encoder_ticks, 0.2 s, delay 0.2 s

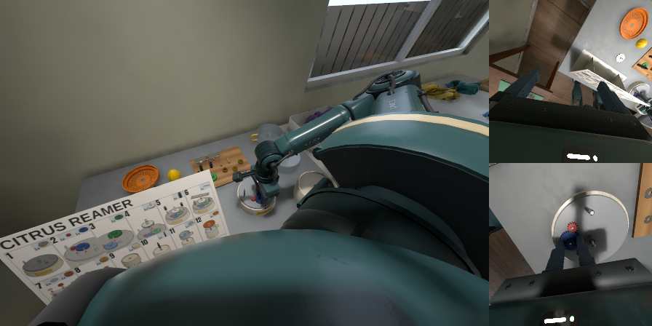R joints 85 78 -122 133 -118 64 -9, 271 -299 870, 0 1 -100, 95 -32 0, 24. L joints 114 45 -86 72 -79 115 -149, 505 314 1252, 0 0 -100, 0 -100 0, 110. Torso joints 457. Base. Head -42 48. Camera 88 -53 1383, 50 -45 -74, -67 -74 0
3011,2939,661,3566,703,2779,1943,24,3348,2559,1068,2871,1148,3357,347,110,457,0,0,2048,1570,2594

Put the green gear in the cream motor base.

3067,2979,714,3611,784,2856,1910,24,3348,2559,1068,2871,1148,3357,347,110,457,0,0,2048,1570,2594
